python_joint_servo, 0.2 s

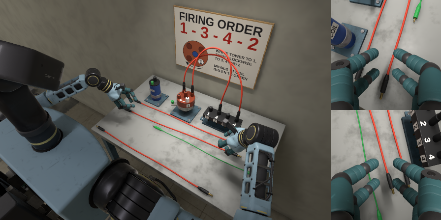R joints 14 55 -5 106 81 -82 28, 490 -292 111, 29 48 -83, 95 -20 22, 20, tips 18 -18 131, 19 18 131, -19 18 131, -19 -18 131. L joints 13 57 -18 120 71 -67 51, 474 199 90, 38 -49 -79, -91 -34 -22, 21, tips 18 19 131, 19 -19 131, -19 -19 131, -19 18 131. Torso joints 728. Base. Camera -8 -402 799, 54 44 -72, 57 -82 -7
right.servo_j([0.252, 0.967, -0.095, 1.852, 1.421, -1.434, 0.485])
right.gripper.move(0.020)
right.move_thumb(0.018, -0.018, 0.131)
right.move_index(0.019, 0.018, 0.131)
right.move_middle(-0.019, 0.018, 0.131)
right.move_ring(-0.019, -0.018, 0.131)
left.servo_j([0.221, 0.989, -0.317, 2.093, 1.243, -1.164, 0.884])
left.gripper.move(0.021)
left.move_thumb(0.018, 0.019, 0.131)
left.move_index(0.019, -0.019, 0.131)
left.move_middle(-0.019, -0.019, 0.131)
left.move_ring(-0.019, 0.018, 0.131)
torso.move(0.728)
base.move(0.000, 0.000, 0.000)

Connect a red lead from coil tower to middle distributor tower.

right.servo_j([0.396, 0.972, -0.297, 1.869, 1.188, -1.489, 0.496])
left.servo_j([0.381, 0.969, -0.475, 2.080, 1.083, -1.355, 0.895])
left.move_thumb(0.018, 0.018, 0.131)
left.move_index(0.019, -0.018, 0.132)
left.move_middle(-0.019, -0.018, 0.131)
